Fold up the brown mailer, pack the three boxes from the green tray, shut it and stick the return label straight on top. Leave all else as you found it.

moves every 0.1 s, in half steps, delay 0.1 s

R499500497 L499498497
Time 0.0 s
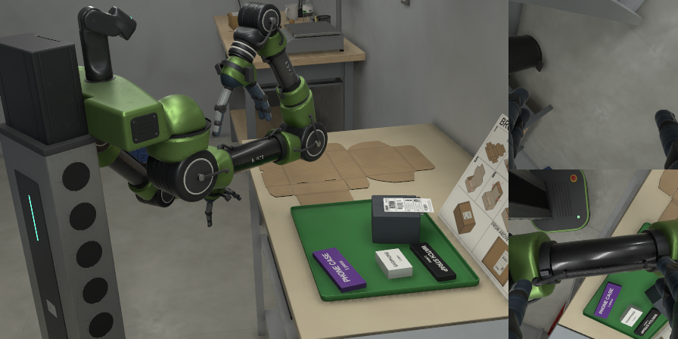C522 R487616606500600500575500566126t500425646i512574647m488574647e522639638 L457764800523588542431545444126t500575645i512426647m488426647e412701712

L492494488
L480490471
L466482449
L453476430
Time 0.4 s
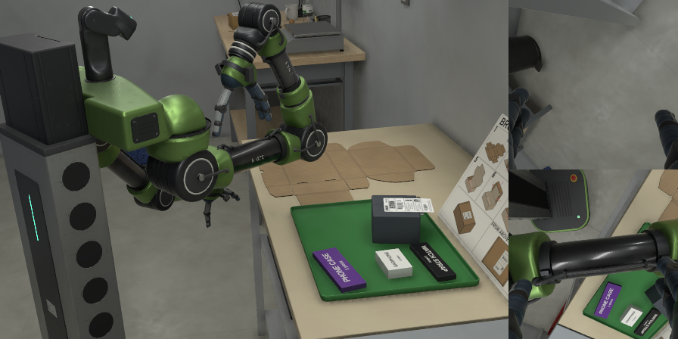C522 R487616606500600500575500566126t500425646i512574647m488574647e522640638 L455763797523588542431545444126t500575645i512426647m488426647e411703710

L446472418505502498500
L442472411511502494500
L447476418514504493500
L458482434511504494500
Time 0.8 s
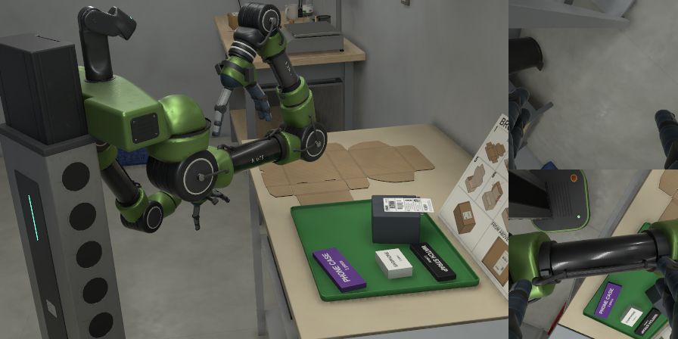C522 R487616606500600500575500566126t500425646i512574647m488574647e522640638 L446758783525585546431549446126t500575645i512426647m488426647e402715695

L473488459508502497500
hold
hold
hold
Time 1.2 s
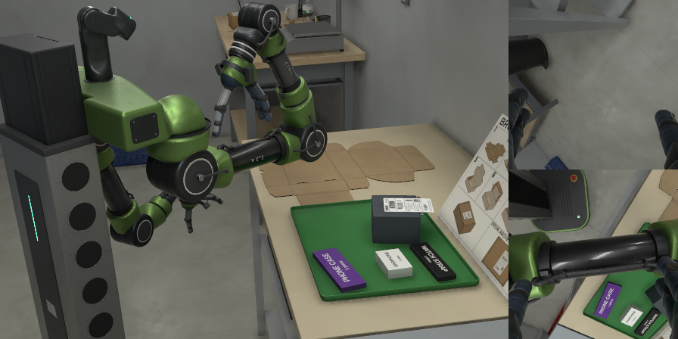C522 R487616606500600500575500566126t500425646i512574647m488574647e522640638 L441756776527583549431552450126t500575645i512426647m488426647e396720685

hold
R499494497 L499492497
R499488497e500492500 L499486497e500490500
R499480497e500484500 L498478499e500480500
R499472497e500476500 L500472500e500470500
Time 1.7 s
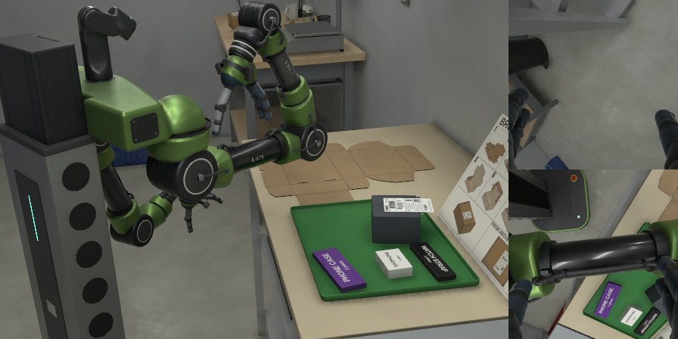C522 R487615606500600500575500566126t500425646i512574647m488574647e523639638 L441755776527583549431552450126t500575645i512426647m488426647e396720685

R497466497e500470500 L500466500e500464500
R498458499e500462500 L500456500e500456500
R498450499e500454500 L499448497e500450500
R499442497e500446500 L499442497e502448501
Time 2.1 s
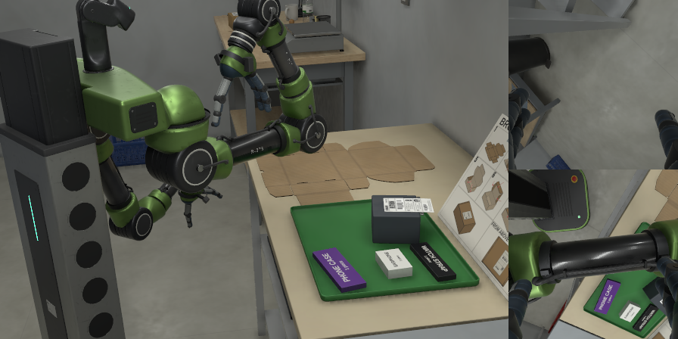C522 R487609606500600500575500566126t500425646i512574647m488574647e523633638 L441749776527583549431552450126t500575645i512426647m488426647e396714685

R499438497e500442500 L499438497e501448503
R499442497e500444500 L500440500e501448503
R499444497e500448500 L500442500e501448503
R499448497e500452500 L498448499e501448503
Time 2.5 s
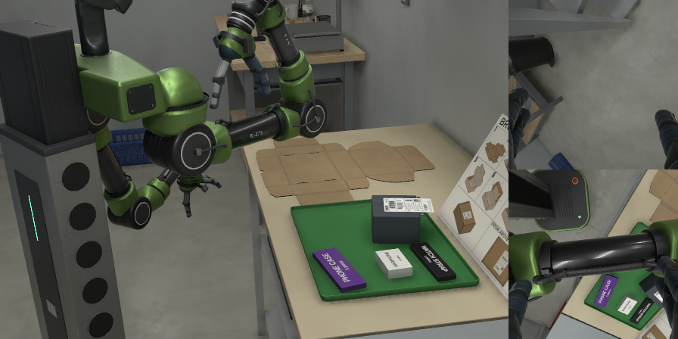C522 R487598606500600500575500566126t500425646i512574647m488574647e523622638 L441739776527583549431552450126t500575645i512426647m488426647e396704685

R499450497e500452500 L498448499e500450500
R499450497e500452500 L499448497e500450500
R499448497e500452500 L501448498e502450501
R498450499e500452500 L501450498e500450500
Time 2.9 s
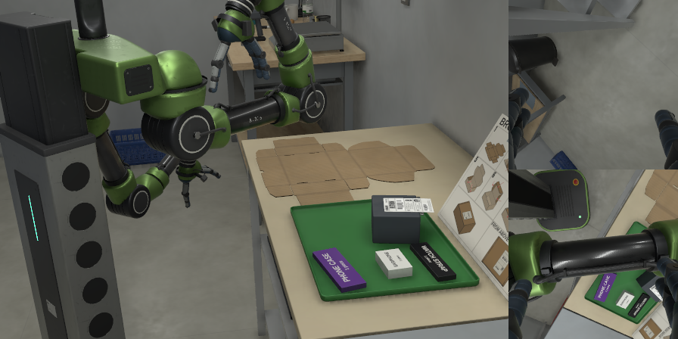C522 R487589606500600500575500566126t500425646i512574647m488574647e523613638 L441730776527583549431552450126t500575645i512426647m488426647e396695685

R496448498e500452500 L500448500e501450503
R497450497e500454500 L498448499e500450500
R499452497e500454500 L498450499e500450500
R499454497e500458500 L499452497e500450500
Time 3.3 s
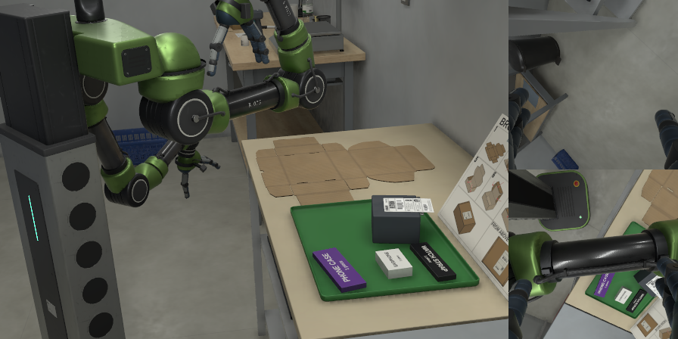C522 R487580606500600500575500566126t500425646i512574647m488574647e523604638 L441720776527583549431552450126t500575645i512426647m488426647e396686685

R499450497e500454500 L499448497e502450501
R499448497e500452500 L501448498e502450501
R499448497e500452500 L498448499e501450503
R499452497e500456500 L498450499e502450501
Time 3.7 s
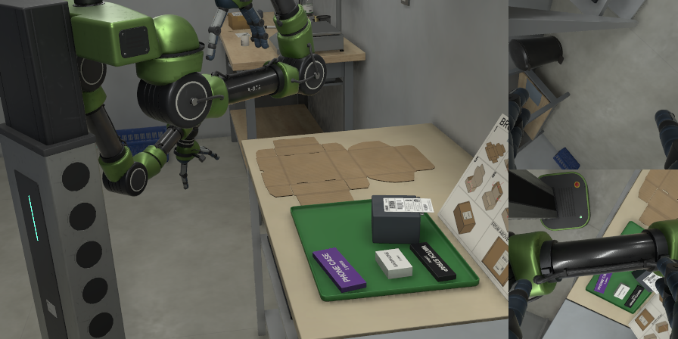C522 R487571606500600500575500566126t500425646i512574647m488574647e523595638 L441712776527583549431552449126t500575645i512426647m488426647e396678685

R499452497e500456500 L498450499e500450500
R499450497e500452500 L501448498e502450501
R499448497e500452500 L501448498e502450501
R497450497e500454500 L501450498e502450501
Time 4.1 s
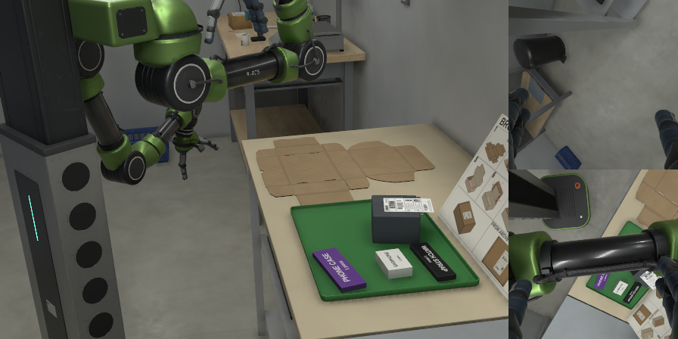C522 R487562606500600500575500566126t500425646i512574647m488574647e523586638 L441703776527583549431552450126t500575645i512426647m488426647e396669685

R497452497e500456500 L498452499e500450500
R498452499e500454500 L498450499e500450500
R498452499e500456500 L498450499e500450500
R499450497e500454500 L499448497e502450501
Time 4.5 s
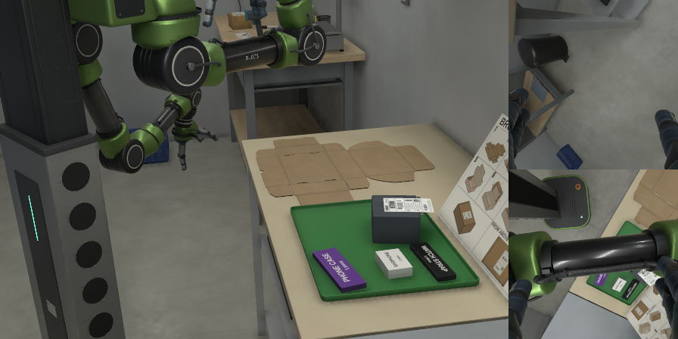C522 R487554606500600500575500566126t500425646i512574647m488574647e523578638 L441694776527583549431552450126t500575645i512426647m488426647e396660685

R499450497e500452500 L499448497e502450501
R499448497e500452500 L499448497e502450501
R497450497e500454500 L498450499e501450503
R497452497e500456500 L498450499e501450503
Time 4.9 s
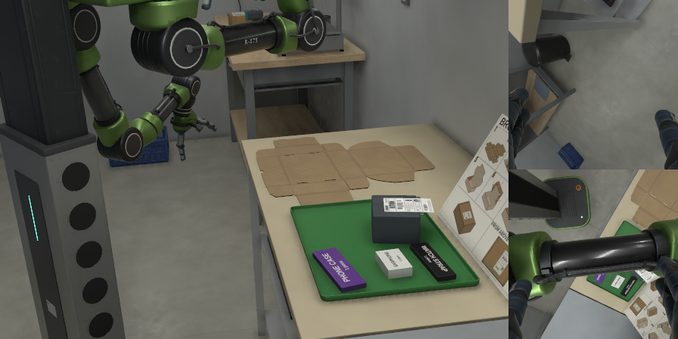C522 R487545606500600500575500566126t500425646i512574647m488574647e523569638 L441685776527583549431552449126t500575645i512426647m488426647e396651685

R497452497e500456500 L500450500e501450503
R499452497e500456500 L501450498e502450501
R499450497e500454500 L501448498e502450501
R499450497e500454500 L499450497e500450500
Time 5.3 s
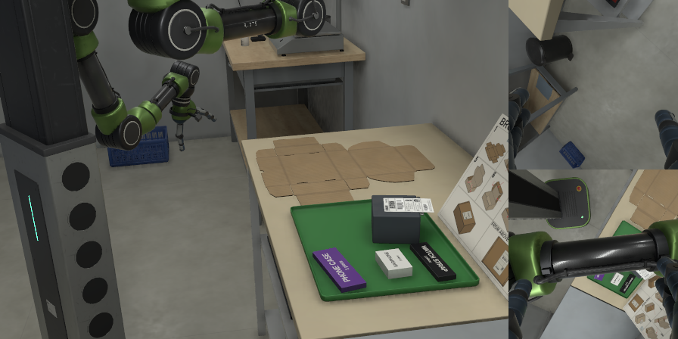C522 R487536606500600500575500566126t500425646i512574647m488574647e523560638 L441676776527583549431552450126t500575645i512426647m488426647e396642685

R499448497e500452500 L498448499e500450500
R499450497e500454500 L498450499e500450500
R499456497e500460500 L498454499e500450500
R497464497e498468499 L499462497e500452500
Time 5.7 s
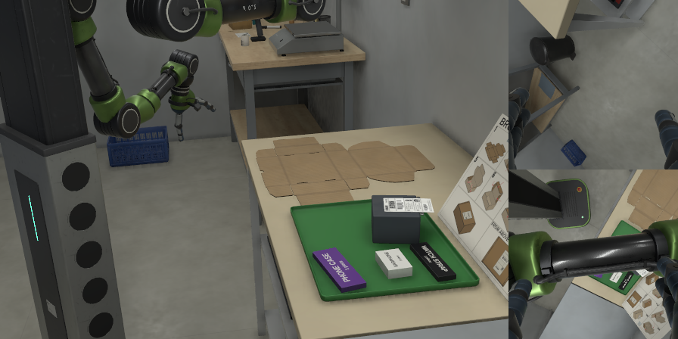C522 R487527606500600500575500566126t500425646i512574647m488574647e523551638 L441667776527583549431552450126t500575645i512426647m488426647e396633685

R497472497e498476499 L499470497e500462500
R499480497 L499478497e500474500
R499488497
hold
